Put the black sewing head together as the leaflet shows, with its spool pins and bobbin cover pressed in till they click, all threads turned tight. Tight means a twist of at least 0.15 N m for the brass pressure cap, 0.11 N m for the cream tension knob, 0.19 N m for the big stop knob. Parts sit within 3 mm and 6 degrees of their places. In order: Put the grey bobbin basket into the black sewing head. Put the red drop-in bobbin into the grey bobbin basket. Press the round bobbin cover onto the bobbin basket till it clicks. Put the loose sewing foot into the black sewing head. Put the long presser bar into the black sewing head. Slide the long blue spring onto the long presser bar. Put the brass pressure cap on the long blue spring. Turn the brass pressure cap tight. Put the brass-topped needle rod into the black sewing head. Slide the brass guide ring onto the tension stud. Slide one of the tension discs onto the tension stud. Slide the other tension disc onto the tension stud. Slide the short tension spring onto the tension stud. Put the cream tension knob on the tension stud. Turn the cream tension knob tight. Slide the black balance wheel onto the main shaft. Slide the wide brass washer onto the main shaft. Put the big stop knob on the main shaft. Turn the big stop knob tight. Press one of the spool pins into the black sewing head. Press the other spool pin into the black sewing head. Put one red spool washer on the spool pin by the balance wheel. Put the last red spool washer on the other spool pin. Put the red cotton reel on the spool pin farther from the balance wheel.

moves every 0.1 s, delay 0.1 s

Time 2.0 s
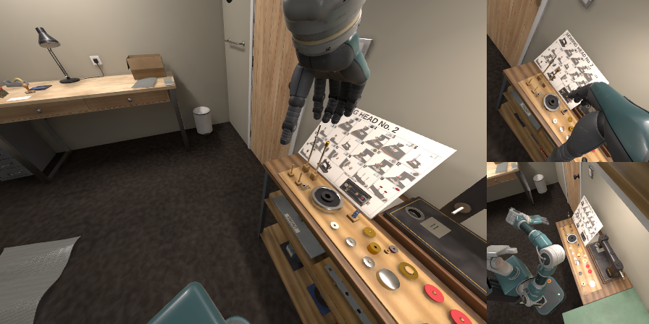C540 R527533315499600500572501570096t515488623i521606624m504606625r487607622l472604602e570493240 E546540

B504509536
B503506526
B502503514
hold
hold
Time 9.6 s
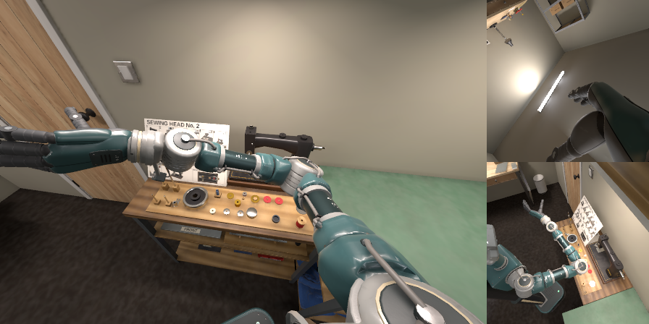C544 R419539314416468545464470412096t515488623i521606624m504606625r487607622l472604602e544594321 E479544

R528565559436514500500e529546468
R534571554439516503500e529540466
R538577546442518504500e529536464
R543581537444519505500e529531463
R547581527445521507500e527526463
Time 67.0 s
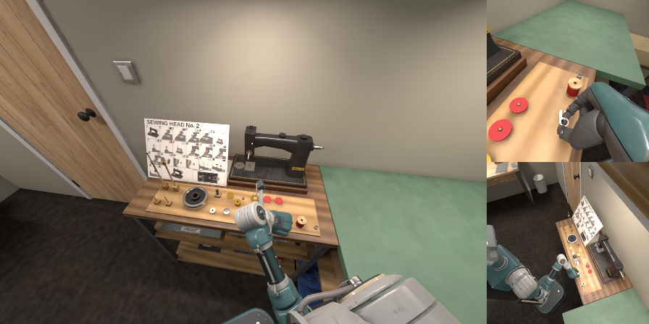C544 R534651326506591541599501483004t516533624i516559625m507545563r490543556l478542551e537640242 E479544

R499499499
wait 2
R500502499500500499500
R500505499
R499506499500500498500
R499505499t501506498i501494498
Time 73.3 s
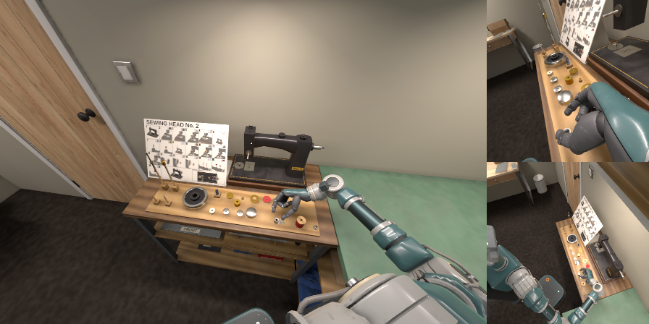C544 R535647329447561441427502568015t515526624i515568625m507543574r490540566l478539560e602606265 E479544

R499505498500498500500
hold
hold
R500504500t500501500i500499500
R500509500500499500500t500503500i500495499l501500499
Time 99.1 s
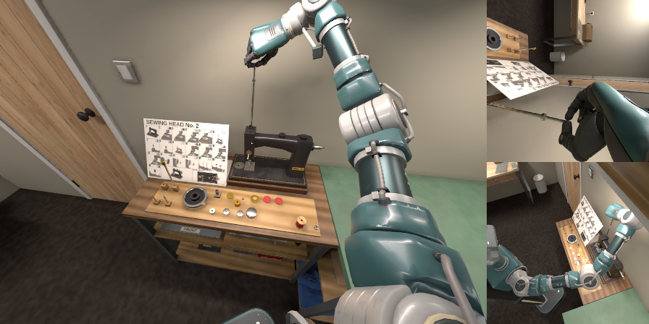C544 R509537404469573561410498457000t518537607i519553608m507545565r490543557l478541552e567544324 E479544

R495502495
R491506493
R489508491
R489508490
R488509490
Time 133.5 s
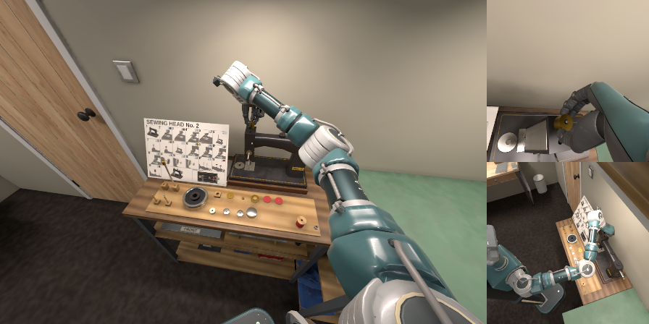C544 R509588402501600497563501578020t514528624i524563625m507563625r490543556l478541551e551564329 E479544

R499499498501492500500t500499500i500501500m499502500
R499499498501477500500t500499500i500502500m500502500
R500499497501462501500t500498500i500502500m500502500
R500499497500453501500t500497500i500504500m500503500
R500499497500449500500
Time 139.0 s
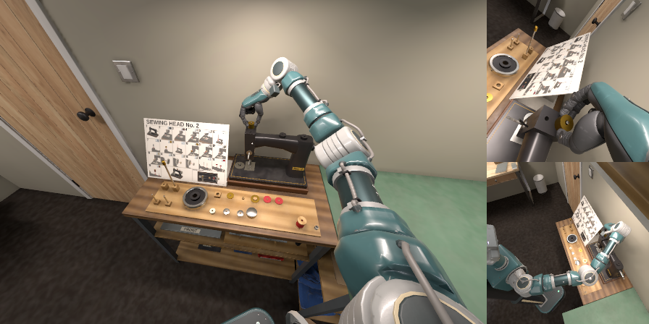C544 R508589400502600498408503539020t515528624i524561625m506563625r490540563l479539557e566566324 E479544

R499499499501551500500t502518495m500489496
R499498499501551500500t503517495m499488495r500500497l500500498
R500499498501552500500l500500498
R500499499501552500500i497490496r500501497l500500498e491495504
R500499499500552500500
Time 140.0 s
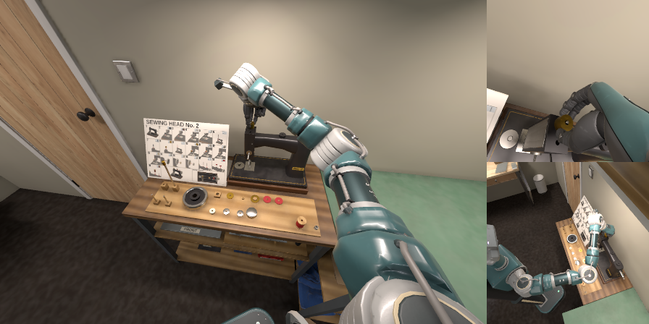C544 R509589401500600499553501585021t515527624i524562625m506563626r490541558l478540552e555565328 E479544

R500499498500483499500t500499500i500502500m500502500
R500499497500464500500t501498500i500502500m500502500e529501493
R499499497500454500500t500496500i500506500m500505500r500499501l500499501
R499499498500450500500t500496500r500500502l500499503
R498500498500449500500t500498500i500504500r500500502l500499504
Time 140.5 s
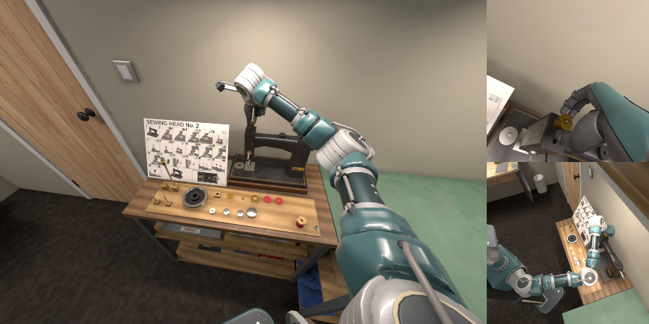C544 R509589401501600499511501599030t515524624i524568625m506569626r490540559l478540554e567566324 E479544

R498499498500449500500t500501500r499501504
R499499498500449500500t500501500l501500503
R499498498500449501500r500501503
R499499498500449501500r500500502l501500502
R499500498500449501500r500500502l500500501
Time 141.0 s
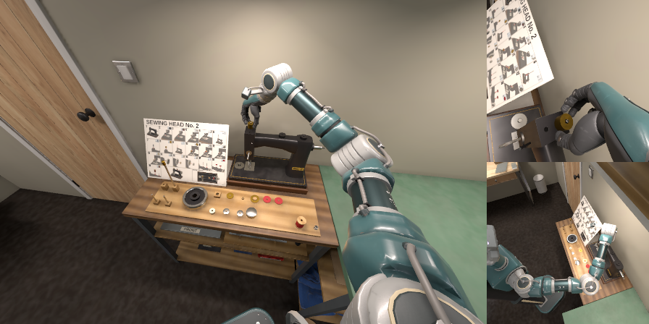C544 R508589401502600498429503570032t515523624i524570625m506570626r490541564l479539558e569567323 E479544

R499499499500450500500t500502500i500497500m501496499r500499502l500500501
R499499499500456500500t500505500i500495500m501494499
R499499497501466500500i500495500
R500499497501480500500t500499500i500494500m500495500
Ri500494500m500496501
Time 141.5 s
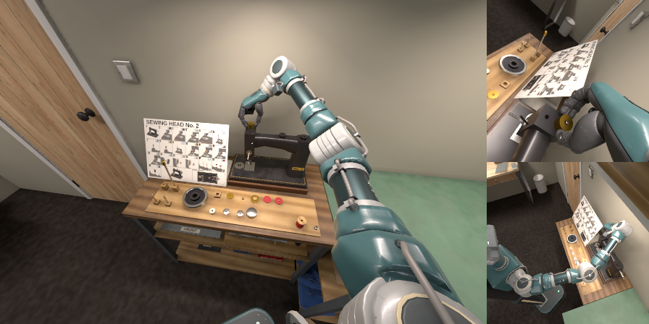C544 R508589400501600499400501504024t515526624i524565626m507565625r490540566l479539560e554560328 E479544

Ri499494500m500501500
hold
R500500498500502500500t500508498i499496498m499496498r500500499l500500499
R500500498500512500500t501513498i499494498m499492498r500500497l501500497
R500500498500525499500t501511498i499495498m500493498e527513492
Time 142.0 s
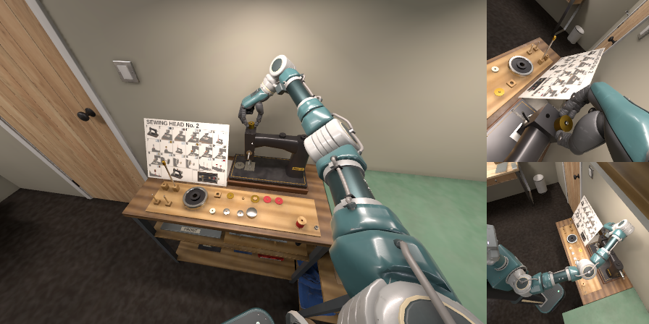C544 R508589401501600499400501503021t515526624i524561626m506563625r490540565l479539559e556561328 E479544

R500499498500538499500t501512498i499494498r500500497l501501497
R500499498500546500500t501513496i498492497m500493497r500500497l501500497
R500499498501550501500t502515496i498491497m499491497l500500498
R500499498501551501500t503516495i498490496m499490496r500500497l500500498
R499499498501551500500t503518495i498489496m500489496l500500498e510498496
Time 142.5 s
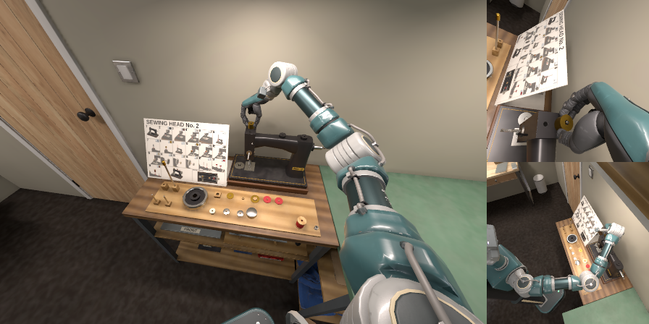C544 R508589401502600498427502569019t514528624i524561625m506563625r490540561l479539555e571567322 E479544

R500499499500551500500r500501497l500501498
R500499499500551500500l500501498
R500499499500552500500m499488495r500501498
R500499498500552499500
R500499498500551499500t501513496i498491497m499492496r500501499l500501499
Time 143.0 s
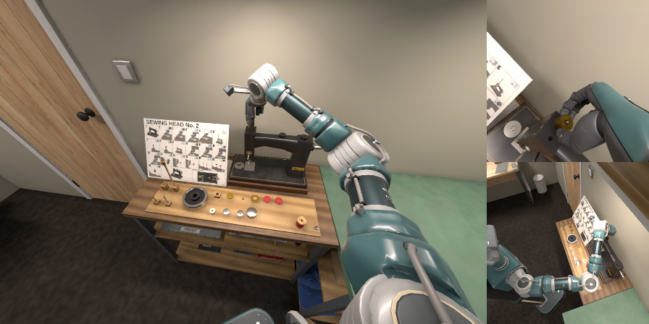C544 R508589401500600498508502600019t515528624i524561625m506563625r490541557l478540552e564565325 E479544

R500499498501544499500t500505499i499497499m500497499r499500500l500501500
R500499498501532499500t499500500i500501500m501501500r500500501l500500501e472493508
R500498498500508499500t500499500i500501500m501502500l500499501
R500499498500484500500t500498500i500502500m501502500
R500499498500464500500t500498500i500502500m500502500
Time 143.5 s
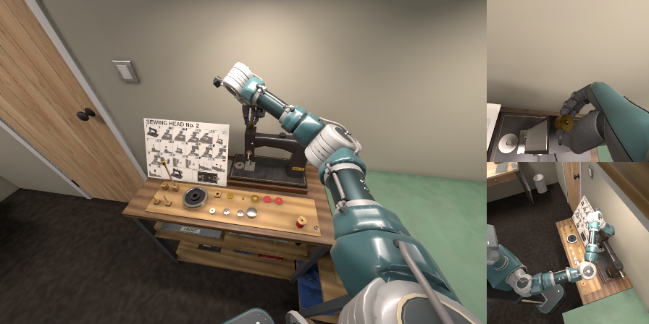C544 R509589401501600499553500585023t515526624i524563626m507565625r490541558l478540552e558564327 E479544

R499499497500454500500t500496500i500506500m500506500r500499501l501500501
R498499497500450500500i500506500m500505500r500499504l501499504
R498499498500449500500t500498500
R498499498500449500500t500501500l500500502e518499493
R499499498500449500500t500501500r500500502l500500502
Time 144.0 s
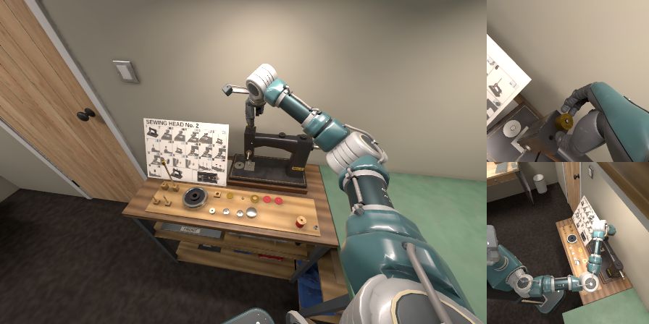C544 R508589401502600498475502597033t515522624i524570626m507571625r491540561l479539556e571566323 E479544

R500498498500449500500r500500502l500499502
R500499498500449501500l501499503
R499500499500449501500r500500502l500500502
R499500499500450500500t500502500i500496500m499497500r500500503
R499499498500456500500t500504500i500494500m499495500
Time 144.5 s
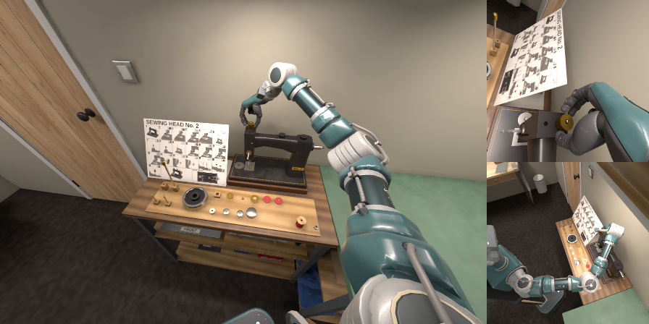C544 R508589401502600498409502541032t515523624i524570626m507571625r491540564l479539559e563564326 E479544

R499498497501466500500i500494500m500495500
R500499497501480500500t500503501i500494500m500495500
Rt500498500i500494500m500495500
Ri500493500m500495500
R500500498500502499500t500506499i499497499m500498499
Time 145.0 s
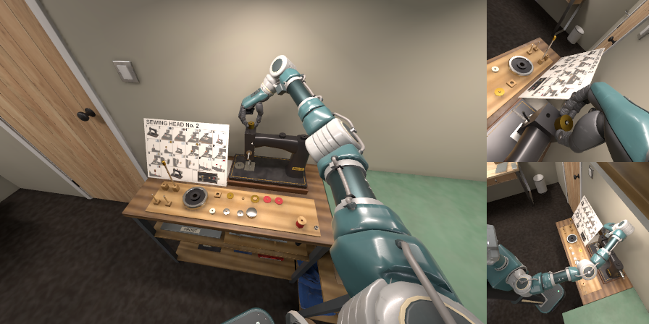C544 R508589400501600499400501501023t515525625i524562626m506564626r491540566l478539559e554560329 E479544

R500500498500512499500t501514497i498494497m500495497r499500498l501500499
R500500498500525500500t501522494i498491496m500492496r500500497l501500497
R500499499501538500500t501516496i499493497m500494497r500500497
R500499499501546500500m499493497r500500497l501500497e536511487
R499499498501550500500t502516496i498491497m499491497r500500497
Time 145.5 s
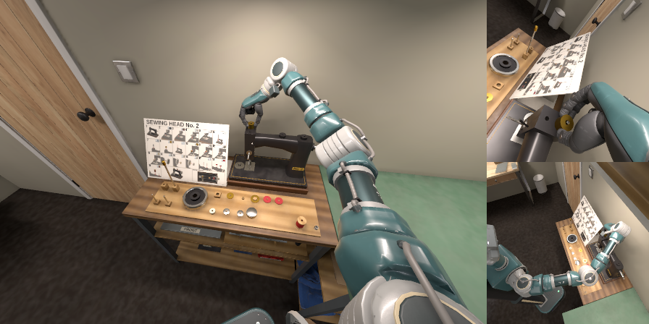C544 R508589401502600499408503539020t514528624i524561625m507564625r490540563l479539557e567565324 E479544

R499498498500551501500t503518495i498490497m499490496r500500497l500500498
R500499499500551501500t503519494i498488496m500489495r500500497l500500498
R500499499501551500500r500500497l500501498
R500499499501551499500m500489496r500501497l500501498
R500499499500551500500
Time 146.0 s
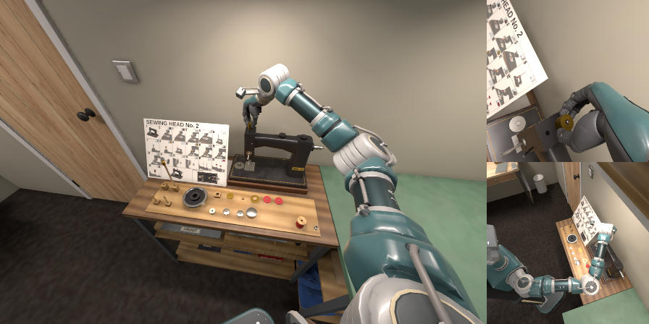C544 R508589401501600499473502596019t515529624i525561625m507564625r491540559l479540553e570566323 E479544

R500499499500552500500e470494512
R500499499500550500500t502514496i498491497m499492497l500501499
R500498499500543499500t500505499i499497499m500497499l500501500
R500498498500532499500t499500500i500501500m500501500l500500501
R500499498500508499500t500499500i500502500m500502500l500499501
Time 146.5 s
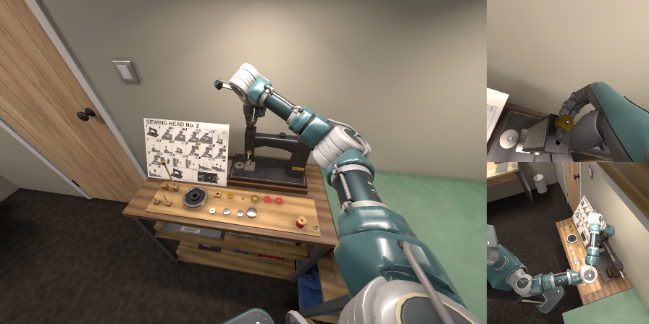C544 R509589401501600499552501585020t515527624i525561625m506564625r491541557l478541552e555563328 E479544

R500499498500483500500t500499500i500502500m500502500
R500499498500464500500t501498500i500502500m500502500e530501492
R500499498500454500500t500495500i500506500m500504500r500500502l501500501
R499499497500449500500i499506500r500498503l500500503
R498500497500448500500t500498500r500499505
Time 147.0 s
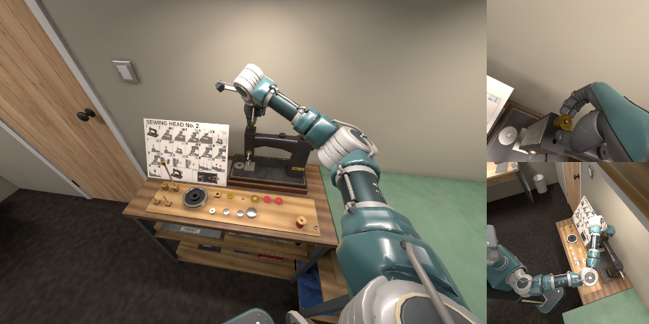C544 R509589401502600498511502599030t515523624i525567626m506569625r491541558l479540553e567564324 E479544

R497499498500448501500t500501500m500501500
R498499498500449501500l500500502
R498498498500449501500r500500502
R499499498500449501500r500500502l500500502
R499499499500449501500r499501503l501499503
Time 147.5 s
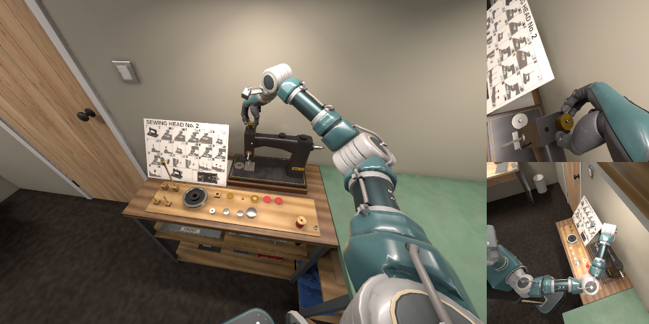C544 R508589401502600498429503570032t515523624i524570626m506570625r491540563l478540557e569566323 E479544

R500500499501450500500t500503500i500496500m500497500
R499500498501456500500t500505500i500494500m500495500
R499499497501466500500t500505500i500494500m500495500
R499498497500480500500t500502500i500494500m500495500
Rt500499500i500494500m500495500
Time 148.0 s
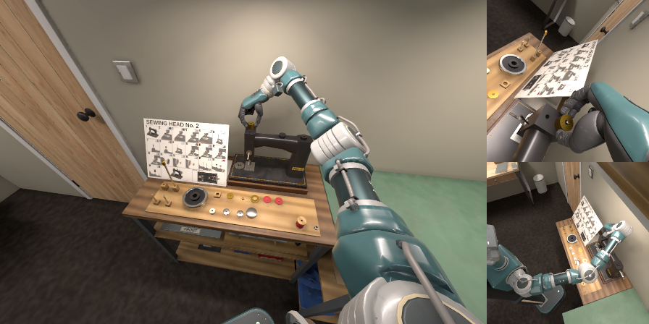C544 R508589400501600499400502504024t515526625i524564626m506565625r490540566l479539560e554560328 E479544

Ri500494500m500494500
Rt500505499i499497499m500498499
R501500498501502500500t501515497i499495498m500496498r500500498l500500498
R501500498501512500500t502522494i498492497m499493496r500500497
R500499498500525500500t502523493i498490496m499490495l501500497e528511492
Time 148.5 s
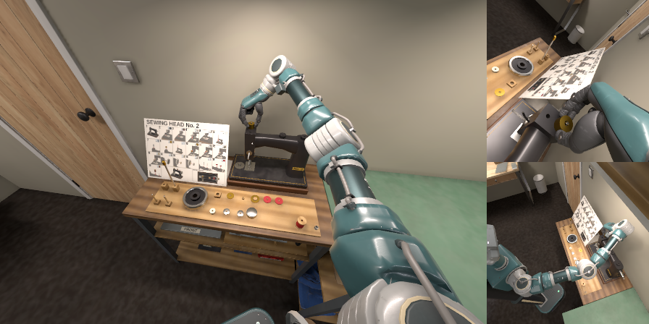C544 R508589400501600499400501503020t515527625i524561626m506563626r490540565l479539559e556561328 E479544

R499499498500538500500t501515496i499492497m500493497r500500497l501501497
R499499498500546500500t502515496m500492497r500500497
R499499498501550500500t502517495i498491497m500491496r500500497l501500498
R499499499501551500500t503519494i498490496m499489495r500501497l500500498
R499499499501551500500t503520494i498489496l500500498
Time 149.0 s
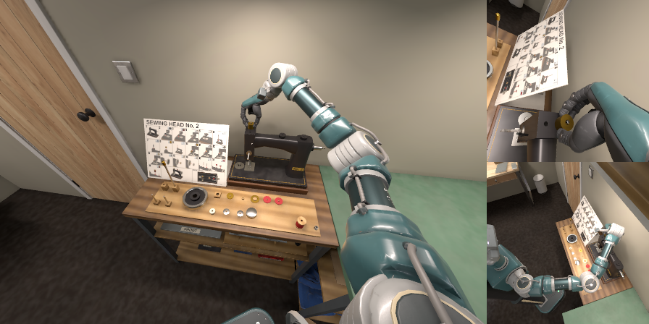C544 R508590401502600498428502569019t514528624i524561625m506564626r490540560l479540555e572566322 E479544

R500499499500551500500i498489496r500501497l500500498
R500498499500551500500l500501498
R500498499500551500500e480493509
R500498499501551500500r500501499l500501499
R500498499501550499500t502515496i498492498m500492497
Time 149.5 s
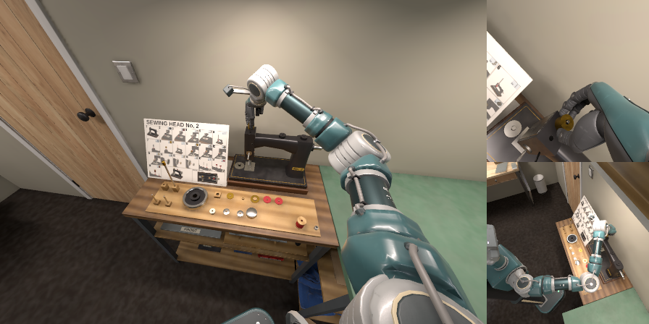C544 R508589401500600498508502600019t515528624i524561625m506563625r490541557l478541552e565563325 E479544

R500498498500544499500t500505499i499497499m500497499
R500498498500532499500t499500500i500501500m500501500r500499500l500499501
R500499498500507500500t500499500m500501500
R500499498500483500500t500498500i500501500m500501500
R501499498500464500500t501498500i500502500m500502500
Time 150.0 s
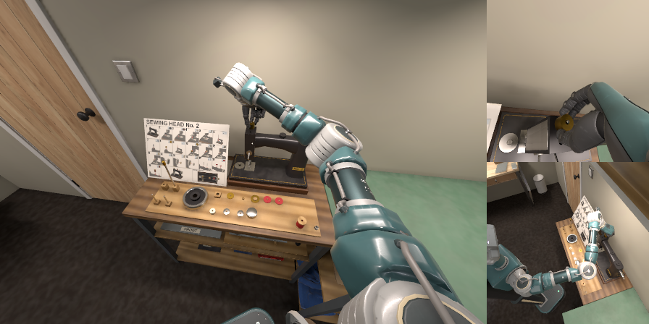C544 R509589401501600499553501585023t514527624i525563626m506565626r490541557l478540552e558563327 E479544

R499499498500454500500t500495500i500507500m500505500r500500502l501500501e533502490
R498500497500450500500i499508499r500500504l501500502
R498499497500449500500t500498500i499505500r500499503l501499505
R498499498500448500500t500501500r500499506
R499499498500448501500i500499500m501500499l500500503
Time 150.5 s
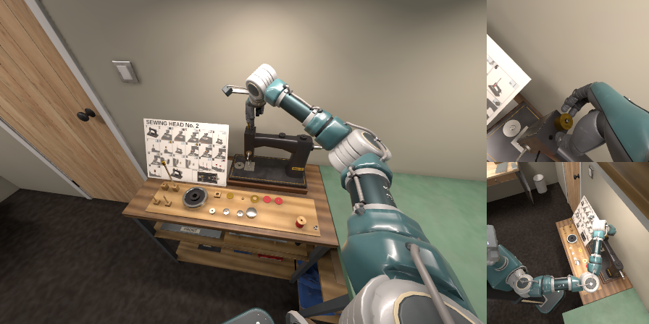C544 R508589401502600498475503597034t514522624i524571625m506570626r490540561l479539556e571565323 E479544

R499499498500449501500r500501503l500500502
R500499498500450501500r500500502l500500502
R499500498500449500500
R499500499501450500500t500503500i500497500m500498500
R499499499501457501500t500505500i500495500m500496500
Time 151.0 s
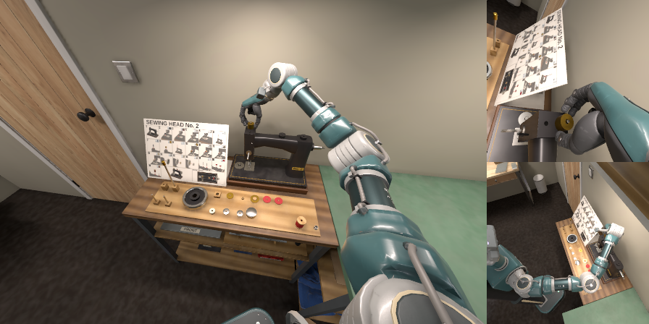C544 R508589401502600498409503541032t515523624i524570625m507570625r490540566l479539559e563564326 E479544

R499499498500466500500t500505500i500495500m500496500
R499499497500480500500t501500500i500495500m500496500
R499499497t500499500i500495500m500496500
Ri500495500m500496500
R500499498501502499500i500495500m500496500
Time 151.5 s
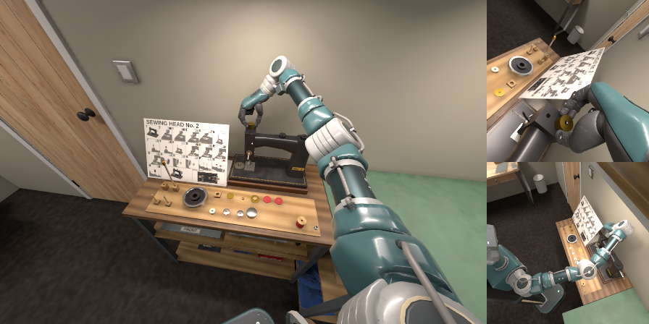C544 R508589400501600498400501501023t515525625i524562626m507564625r490540566l479539559e554559329 E479544

R500499498501512499500t500506498i499498499m500498499
R501499498500524499500t501515496i499495498m499496498r500501498l500500498e528510491
R501499498500537500500t502523494i498492497m499493497r500500497l501500497
R499499498500546501500t503521494i498490496m499491496
R499498498501550501500i498488496m500489496r500500497l501501497
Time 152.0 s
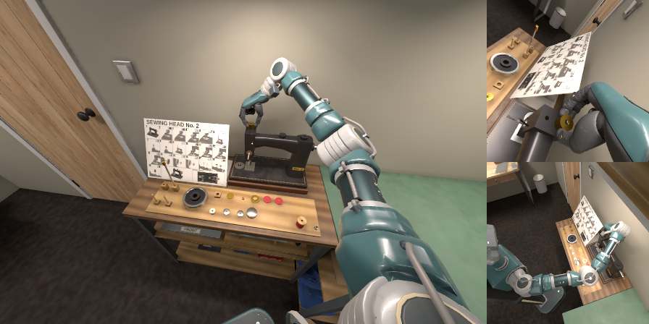C544 R508590400502600498408503539019t514529624i524562626m506564625r490540564l479539557e568564324 E479544

R499499499501551500500r500500497
R499498499501551500500r500500497l500500498
R499498499500551500500r500500497l500500498
R499499499500551500500e488493506
R500499499500552500500m499489495r499501498l500501498
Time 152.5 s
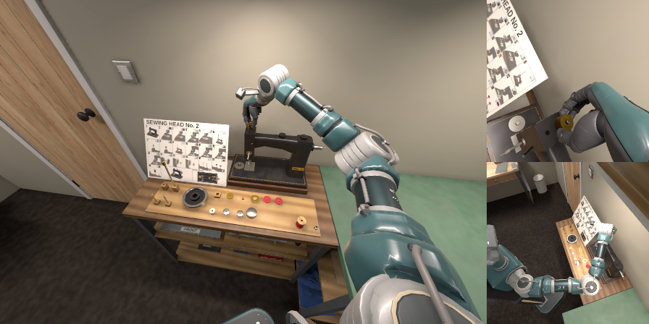C544 R508589401501600498473502596019t515529624i524561625m506564625r491540559l479540553e571564323 E479544

R500499499501552500500
R500499499500550500500t502514496i498491497m500492497
R500498498500543500500t500505499i499497499m500498499r501500500
R500498498500532499500t499500500i500501500m500501500r501499501l500499501
R499498498500508499500t500499500i500501500m500501500
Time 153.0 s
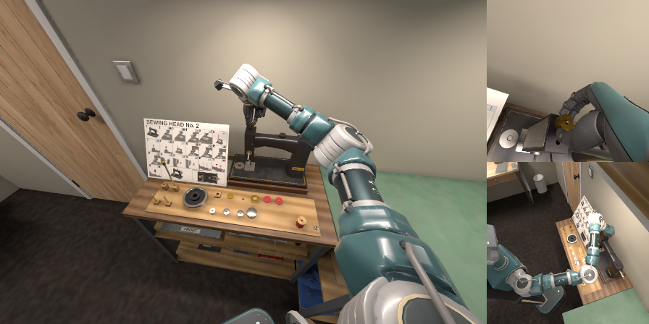C544 R509589401500600499553501585021t515528624i524562626m506564625r490541558l479541552e556562328 E479544

R499499498500483500500t500499500i500502500m500502500
R500499498500463500500t501498500i500502500m500502500e530502492
R500499498500454500500t500495500i500506500m500505500r500500501l501500501
R499499498500450500500t500496500i500506500r499500503l501500504
R498500498500449500500t500498500
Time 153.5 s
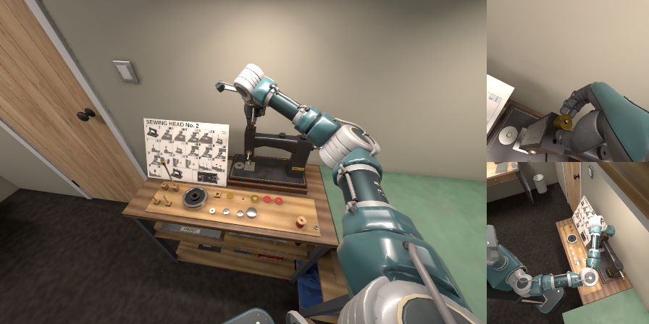C544 R509589401502600498511502599030t515523624i524568626m506569625r491540559l479540554e568563324 E479544

R498500498500448501500r500500502l500499504
R499499498500449501500t500501500i499500500r500500502
R499499498500449501500r500500502l500500502
R499499498500449501500r500500502
R499499498500449501500r500500502l500500501
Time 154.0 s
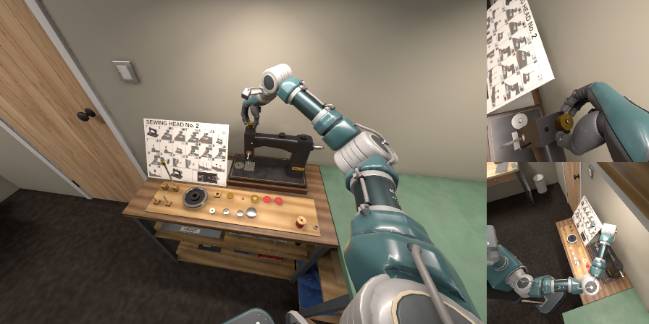C544 R508589401502600498429503570032t515523624i524570626m506571625r490540564l479539559e570565323 E479544

R499499498501450500500t500503500i500496500m500497500r500501502
R499499498501456500500t500505500i500494500m500495500
R499499498500466500500i500493500m500495500
R500499497500480500500t500499500i500493500m500495500
Rt500499500i500493500m500495500
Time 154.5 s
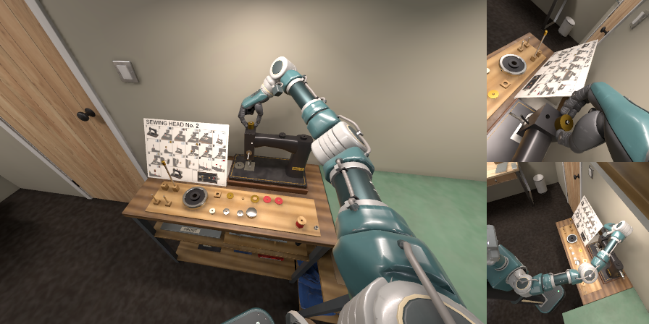C544 R508589400501600498400501504024t515526625i524564626m506566625r490540566l479539559e554559328 E479544

R500499498i500493500m500495500
Rt500506499i500497499m500498499
Rt501514497i499494497m500496497r500500498l500501498
R501500498500502500500t502522494i498491496m500493496r500500497l501500497
R500499498501512500500t502522494i498489496m500491496l501501497e516504497
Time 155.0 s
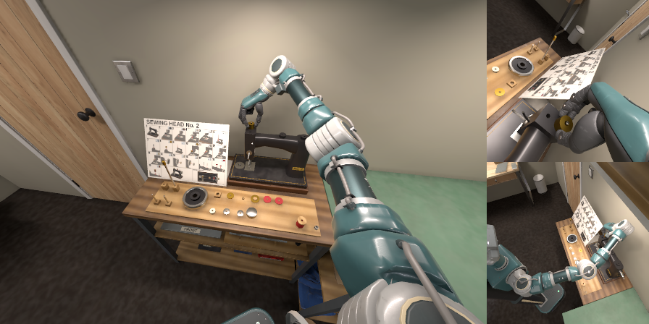C544 R508589400502600498400502501020t515527624i524561626m506563625r490540565l478539558e554559329 E479544

R499499498501525500500i498487496m500490496r500500497l501501498
R499499498500538500500r500500497l500500498
R499499498500546500500m499489496l500500498
R499499498500550500500r500500497l500500498
R500499498501551500500
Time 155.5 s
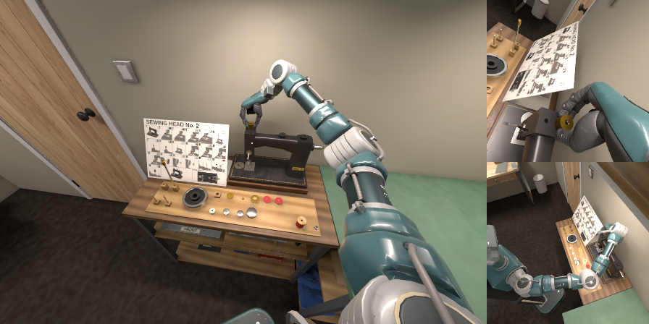C544 R508589401502600498416503555019t514528624i525560626m506563625r490540560l479540554e571564323 E479544

R500499499501551500500r500501497l500501498
R500499499501551500500
R500499499500552500500e488493506
R500499499500552500500t504520493i496487495r499501499l500501499
R500499499500552499500
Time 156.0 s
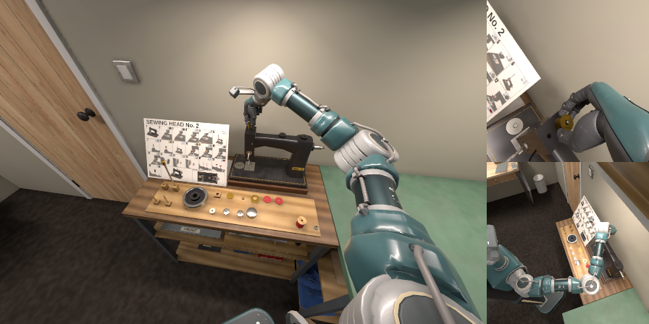C544 R508589401501600498490502600018t514528624i525560626m506563625r491541557l479541552e569562324 E479544

R500499498500550499500t503515496i497490497m500491497
R500499498500543499500t500505499i500496499m500497499r501500500
R500499498501532499500t499500500i501500500m500501500l500499501
R500499497500508499500t499499500i501501500m500502500
R500499497500484500500t500499500i500502500m500502500
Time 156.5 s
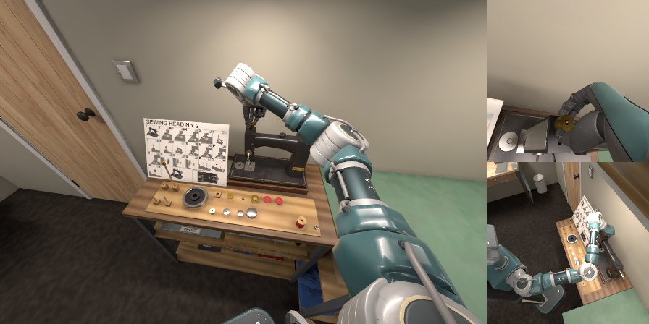C544 R509589401501600499558500582022t514527625i525561626m506565626r491542557l478541552e556561328 E479544

R500499498500464500500t500498500i500502500m500502500e529502492
R499499498500454500500t500495500i499506499m500505500r500499502l501500501
R498499498500450500500t500495500i500510499r499499504l500500502
R498499498500449500500t500497500i499507499l501498503
R499499498500449500500t500501500i499502500r499501504l501497503
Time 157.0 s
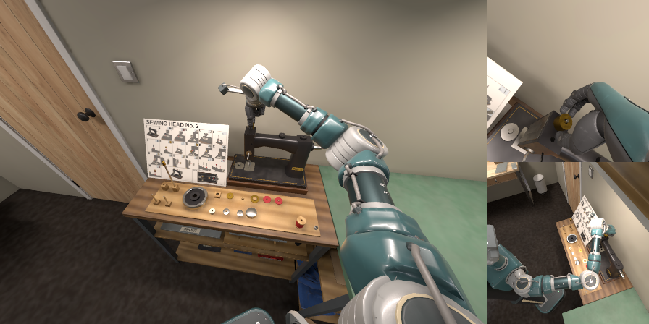C544 R508589401501600498493502600034t514522624i525571626m506570626r490541560l478541554e570563323 E479544

R499499498500449500500i499499500r500500504l501498503
R499499498500449501500r500501503l500500502
R499499498500449501500r500500502l500500502
R499499499500449500500r500500502
R499499498500450500500t500503500i500496500m500496500r500499502l500501502
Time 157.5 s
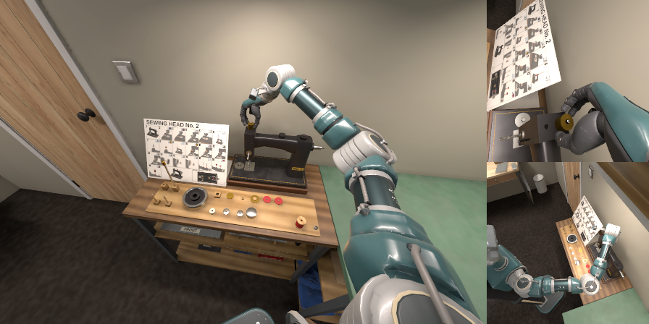C544 R508590401502600498418503557033t515523625i524571626m506571626r490541564l479538558e568564324 E479544

R499499498500456500500t500505500i500494500m500494500
R500500498501466500500t500505500i500494500m500494500
R500499497501480500500t500501500i500494500m500494500
Ri500494500m500494500
Ri500494499m500499499
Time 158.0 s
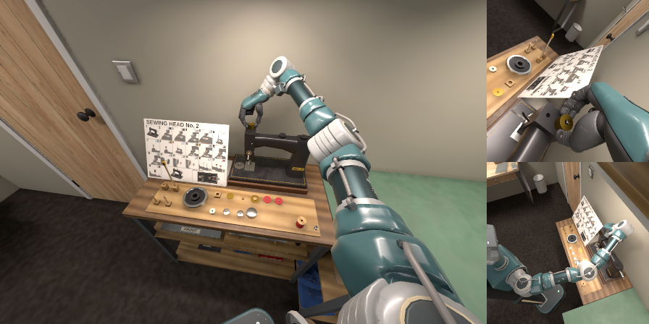C544 R508590400501600499400501501023t515526625i524563626m506564626r490540566l479539560e555559328 E479544

R500499498500502500500i500496500
R500499498500512500500t501510498i499496499m500494498r500500499l500500499e514504496
R500499498500525500500t501516496i498494498m500490497r500500497l500500497
R500499498500538499500t501514497m500492498l501500497
R500499498500546500500t502515496i498493497m499491496r500500497
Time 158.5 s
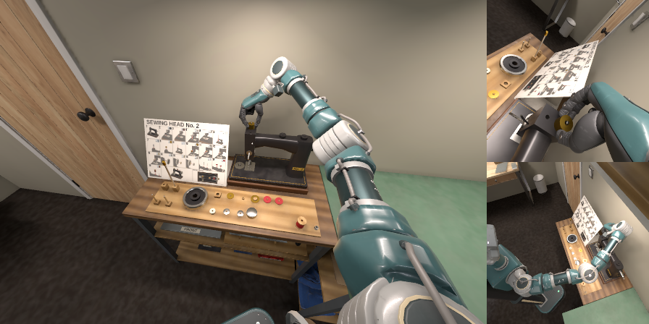C544 R508590400502600498403502524020t514527624i524561626m507563626r490540564l478539558e564562325 E479544

R499499498501550500500t503516496i498492497m499490496r500500497l501501498
R500499498501551500500t503518495i498491497m499489495l501500498e521500491
R500499498501551500500t503520494i498489496m500488495r500500497l500500498
R500499498500551500500m500487494l500500498
R500499499500552500500i498488496r500501497l500500498
